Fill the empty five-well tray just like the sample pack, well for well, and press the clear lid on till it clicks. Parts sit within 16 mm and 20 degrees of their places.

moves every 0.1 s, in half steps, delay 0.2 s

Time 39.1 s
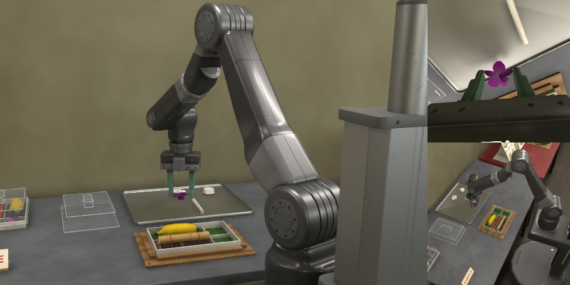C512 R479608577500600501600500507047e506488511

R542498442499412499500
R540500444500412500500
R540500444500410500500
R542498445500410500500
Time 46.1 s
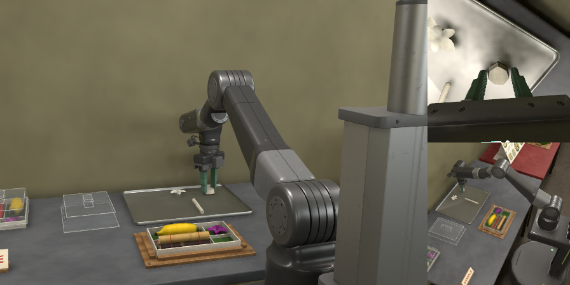C512 R496622636500600500563500578038e510528551

R501498499500500500497
hold
R500498497500500500497
hold
hold
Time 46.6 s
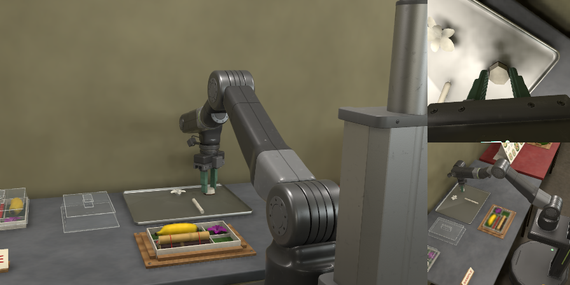C512 R496622636500600500563500578036e510528551

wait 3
R500498497
hold
hold
R500478497
R500456492
R503440465500502500500
R507438434500506500500
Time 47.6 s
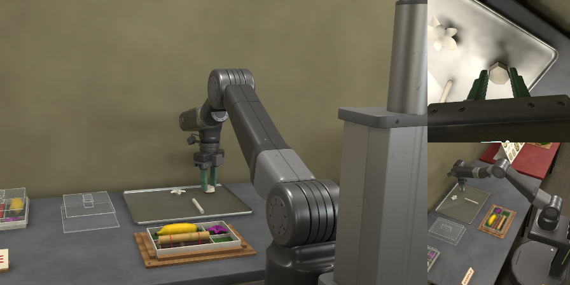C512 R496617635500600500563500578036e510525550

R509454404500508500500
R510478384500510500500
R510492379500510500500
R510496379500510500500
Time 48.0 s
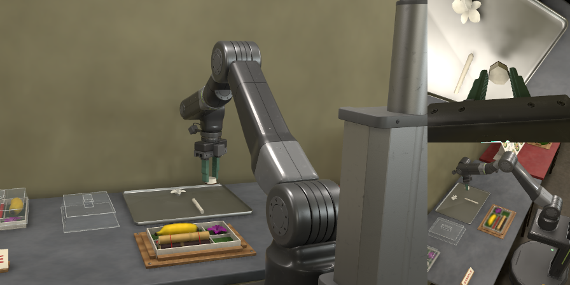C512 R498608613500600500568500573036e513505536

R512498377499510499500
R512498377499512499500
R512498377499512501500
R512498377499510501500
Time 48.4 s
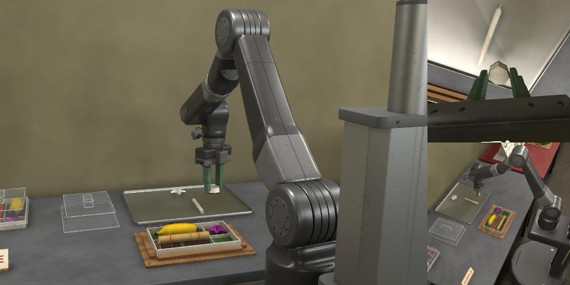C512 R500608589500600501573499568036e515490519

R513498379499510499500
R510498379499510499500
R510498379499510501500
R513500379499510501500
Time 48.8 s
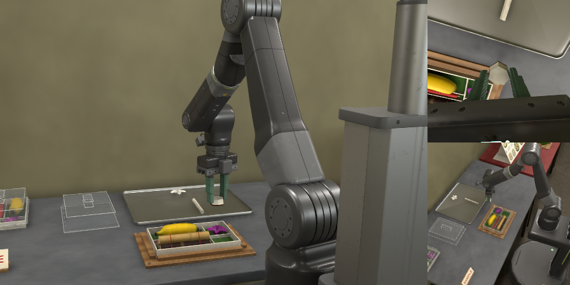C512 R503608559500600501579500561036e519480502

R512502380499510499500
R511506389499510499500
R509514415499508501500
R506520448499504501500
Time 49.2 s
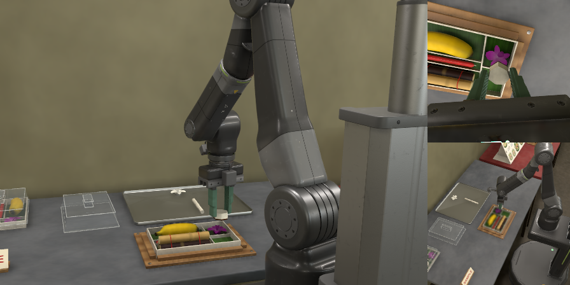C512 R505608536500600501583499556036e523474487

R502514476
hold
hold
hold
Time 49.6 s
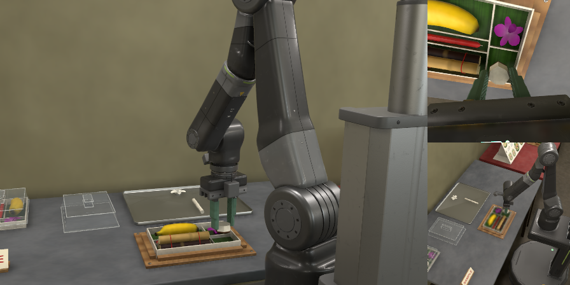C512 R506611529500600500584500554036e522473485

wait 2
R501502501
hold
R500500500
hold
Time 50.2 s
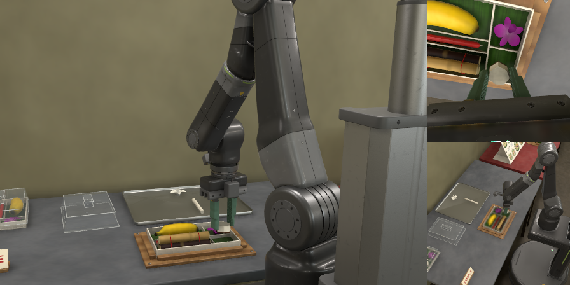C512 R506612529500600500584500554036e522473485

hold
R501520499500502500500
R501538499
R501538499
R501526499500500500506
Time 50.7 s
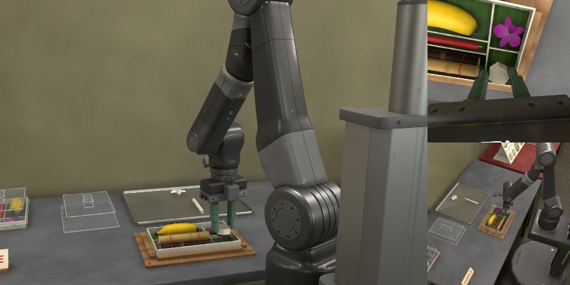C512 R506617529500600500584500554036e519475489

R501514499
hold
hold
hold
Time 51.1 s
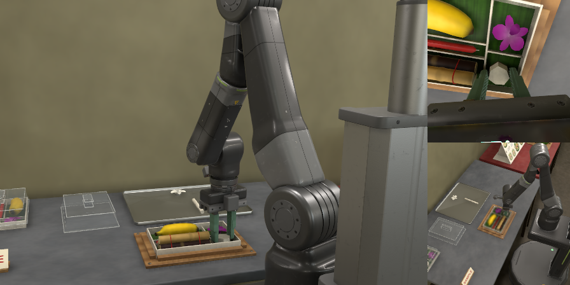C512 R506620529500600500584500554036e516477493

hold
hold
hold
hold
hold
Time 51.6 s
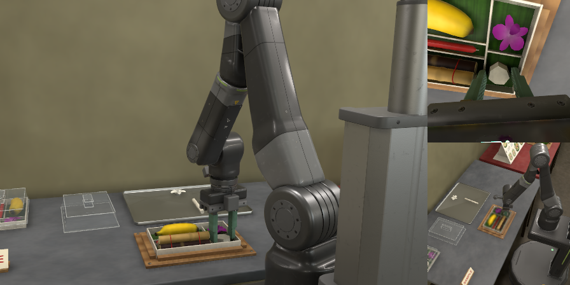C512 R506620529500600500584500554042e516477493

R500480500
R500460500
R497442500
R490432504500502500503
R464426517
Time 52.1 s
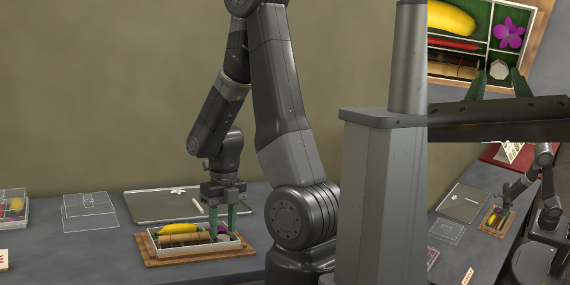C512 R505610529500600500585500553042e522473486

R434430534500504500500
R410452548500506500500
R399478556500506500500
R395492557500506500500
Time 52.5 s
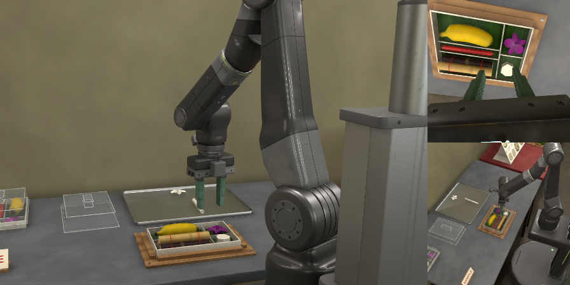C512 R490597538500600500586500550045e524472481

R395496557500508500500
R395496557500508500500
R393496555501506501500
R395494554501506501500
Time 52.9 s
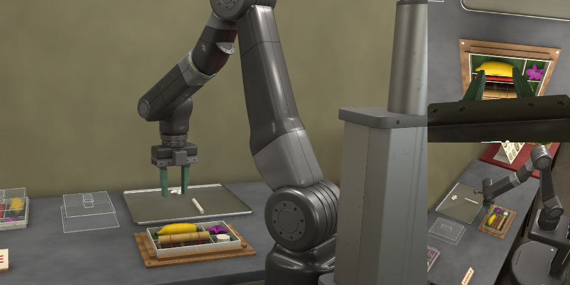C512 R466596550501600500589499545045e509478491

R397494554500506503500
R396496555500506503500
R396496555501508501500
R396494555501508501500
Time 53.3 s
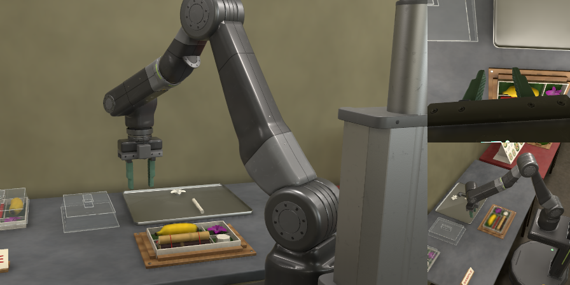C512 R442595563500600500591500541045e494488500

R397494554500506500500
R399496553501506501500
R405496550501506501500
R426494541501504501500
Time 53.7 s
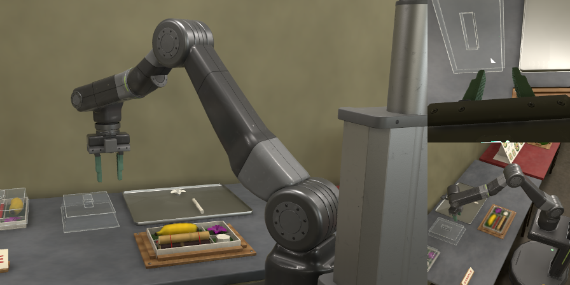C512 R421595574501600500593499537045e479504509

R451496529500502503500
R477496513500502503500
R494496503
R501496499
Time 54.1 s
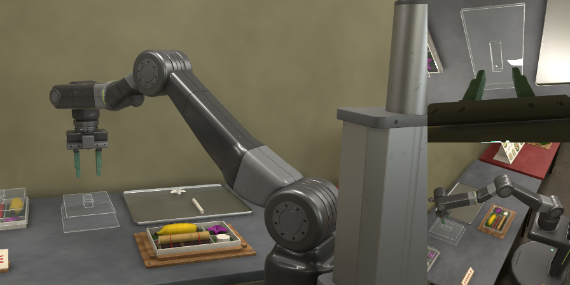C512 R409594580500600500594500534045e471517514

hold
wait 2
R504496499
R506496497
hold
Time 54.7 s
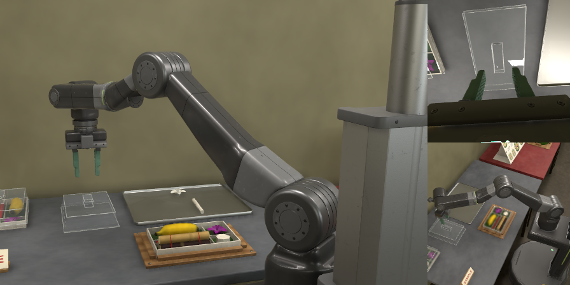C512 R409594580500600500594500534045e471516514

hold
hold
R500526500
R500556500
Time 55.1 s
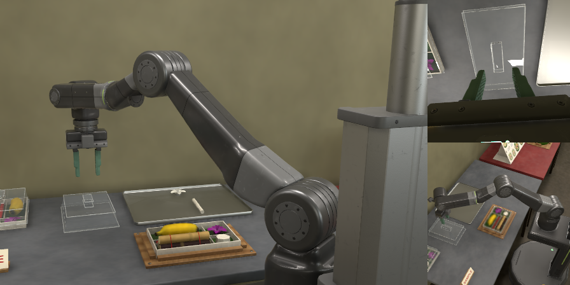C512 R409594580500600500594500534045e471516514

R499572501
R500572500
R501560499
R501544499
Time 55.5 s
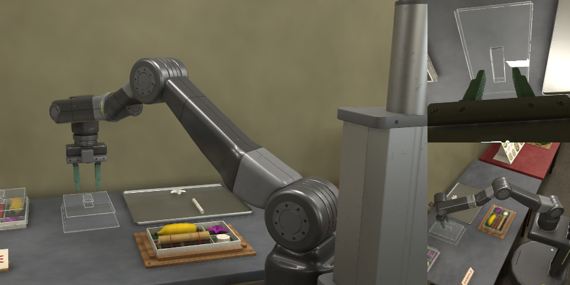C512 R408610580500600500594500534045e469521516

R503522500
hold
hold
R503496497500500500460
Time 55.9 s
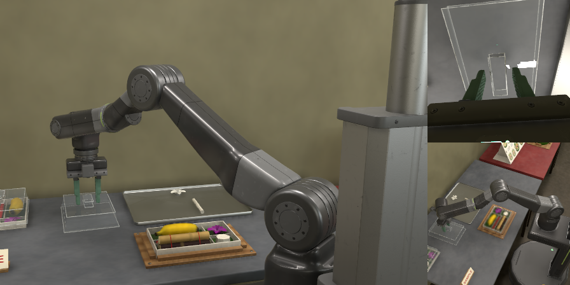C512 R408615581500600500594500534045e467524517

R501498499500500500460
R501498499500500500460
R501498499500500500460
hold
hold
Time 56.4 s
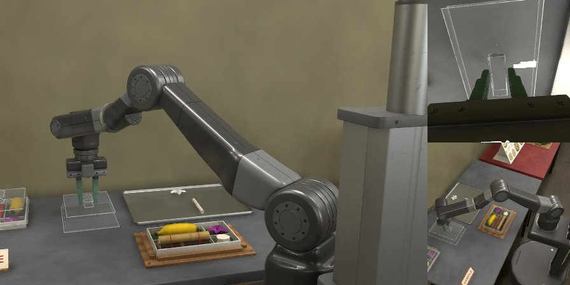C512 R408615580500600500594500534023e467524517

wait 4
R504478499
R504456499501498501500
R513430493501494501500
R526416484500488500500
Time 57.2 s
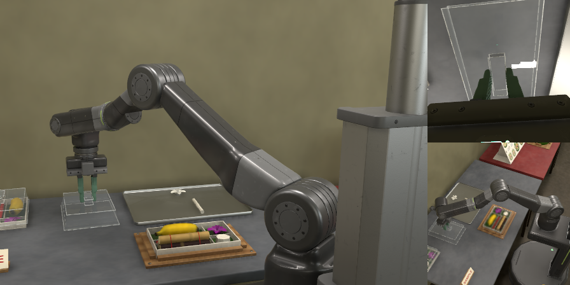C512 R409609580500600500594500535023e468522516

R554424467500472500500
R580446451500456500500
R596468441499448499500
R601488439499446499500
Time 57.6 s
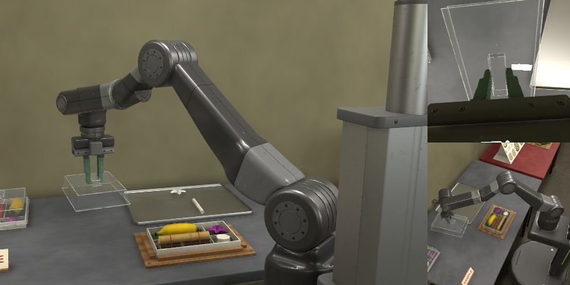C512 R422595572499600501582500558023e479505509

R601498439499444499500
R603498437501444499500
R602498436501446499500
R602498436499446499500
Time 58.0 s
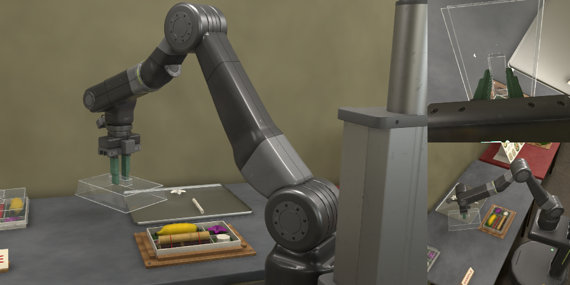C512 R441594560499600501555500584023e494488499

R601498439499444499500
R601498439500444500500
R600498437500444500500
R600502437499446499500
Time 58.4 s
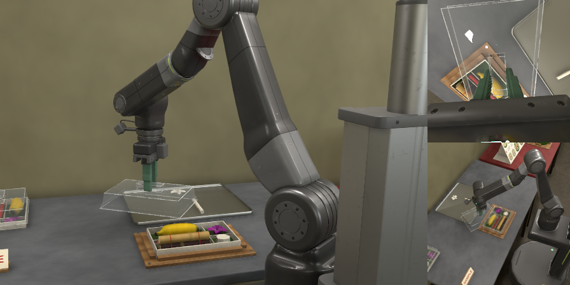C512 R464594547499600500515500599023e509478489

R594518440499448499500
R583532448499454499500
R554540469501470499500
R523542487501486499500
